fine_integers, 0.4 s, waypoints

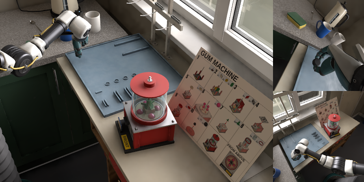R 636 -11 56, 1 0 -100, 53 85 0, 23, tips 15 26 124, 24 64 125, 6 62 125, -10 40 58, -21 41 52. Base. Camera -158 -1092 969, 56 50 -66, 67 -74 0
63596,-1141,5618,8710,30129,51,2260,1507,2586,12407,2446,6446,12531,569,6247,12481,-954,4037,5787,-2119,4062,5209,0,0,0

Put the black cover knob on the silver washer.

63955,-7534,14618,8680,30234,19,733,1707,4390,11907,2246,5445,12231,552,5614,12233,-1054,4137,5687,-2109,4133,5131,-2,-1,-2
